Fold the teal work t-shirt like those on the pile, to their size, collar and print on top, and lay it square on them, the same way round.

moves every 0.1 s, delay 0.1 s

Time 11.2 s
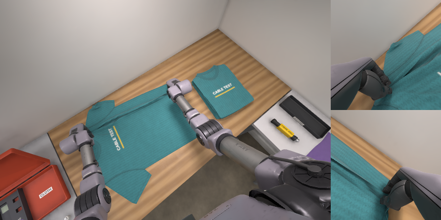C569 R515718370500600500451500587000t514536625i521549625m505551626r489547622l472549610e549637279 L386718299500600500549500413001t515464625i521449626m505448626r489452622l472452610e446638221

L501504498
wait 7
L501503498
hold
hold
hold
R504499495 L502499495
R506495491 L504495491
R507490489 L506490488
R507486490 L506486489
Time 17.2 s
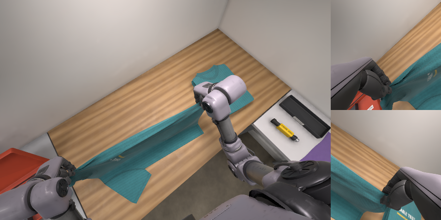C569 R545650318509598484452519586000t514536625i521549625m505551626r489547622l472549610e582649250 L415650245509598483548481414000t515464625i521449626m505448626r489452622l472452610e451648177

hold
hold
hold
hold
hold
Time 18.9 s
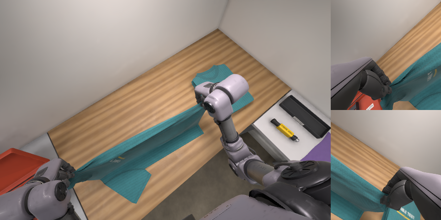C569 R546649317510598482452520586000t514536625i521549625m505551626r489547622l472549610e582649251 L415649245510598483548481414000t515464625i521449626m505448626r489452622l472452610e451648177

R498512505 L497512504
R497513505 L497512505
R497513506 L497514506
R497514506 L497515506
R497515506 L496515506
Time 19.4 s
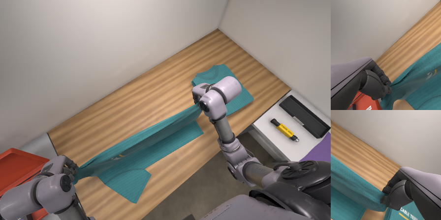C569 R544656320510598482452520586000t514536625i521549625m505551626r489547622l472549610e581649249 L414656247510598483548480414000t515464625i521449626m505448626r489452622l472452610e454649177

R496516507 L496515507
R495515509 L495515509
R494514512 L493515511
R493514514 L492514513
R492515514501500501500 L492514514
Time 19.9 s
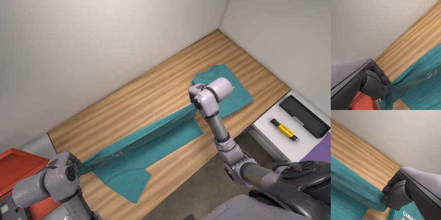C569 R542664325510598482452520586000t514536625i521549625m505551626r489547622l472549610e578650248 L411665252510598483548480414000t515464625i521449626m505448626r489452622l472452610e456650179

R492515514 L492514514
R493515515 L492515514
R492515515 L491515515
R491516516501500500500 L491516516501500501500
R491516515 L491516515
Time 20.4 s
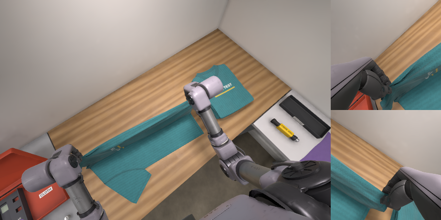C569 R537673333509598483452519586000t514536625i521549625m505551626r489547622l472549610e573650251 L406673260510598483548480414000t515464625i521449626m505448626r489452622l472452610e457650186

R492516515 L491517515
R491516516501500500500 L491517516
R491516517 L491516517
R491517516 L491516516501500501500
R491517516501500501500 L491517516
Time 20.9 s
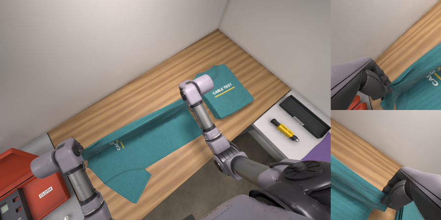C569 R532682341509598484452519586000t514536625i521549625m505551626r489547622l472549610e568649255 L402682269509598484548481414000t515463625i521449626m505448626r489452622l472452610e456649193

R491517516 L491517516
R492517516 L491516516
R491517517501500500500 L491517516
R491516517 L491517515501500501500
R492516515 L491516515
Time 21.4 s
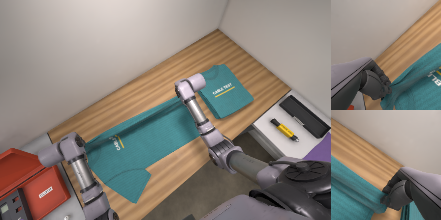C569 R527691350508598485452517586000t514536625i521549625m505551626r489547622l472549610e563647261 L397691278509598484548482414000t515463625i521449626m505448626r489452622l472452610e454647200

R492516515 L491516515501500500500
R492516515501500500500 L491515515501500500500
R492515515 L491515515
R492514514 L492515514
R492514514501500501500 L493514514
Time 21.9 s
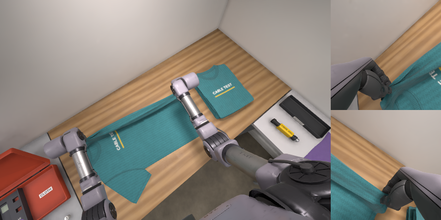C569 R523700358508599485452517586000t514536625i521549625m505551626r489547622l472549610e557644268 L392700286508599485548483414000t515463625i521449626m505448626r489452622l472452610e450644208

R492514514 L492514513501500501500
R493513513 L493513512
R494512512 L493513512
R494512512501500500500 L493512512
R494511512 L494511511
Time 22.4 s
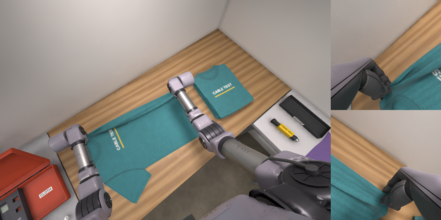C569 R519707365508599486452516586000t514536625i521549625m505551626r489547622l472549610e552640276 L388707293508599486548484414000t515463625i521449626m505448626r489452622l472452610e447640217

R494511510 L494510510
R495510510 L494510510
R495509510 L494510510501500501500
R495509509 L495509509
R496509508 L495508507
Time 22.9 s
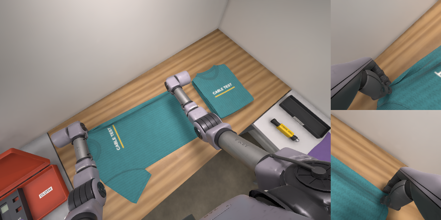C569 R516713371508599486452516586000t514536625i521549625m505551626r489547622l472549610e547633284 L385713298507599486548485414000t515463625i521449626m505448626r489452622l472452610e442634226

R496507507501500500500 L495506506
L497504504
hold
hold
hold
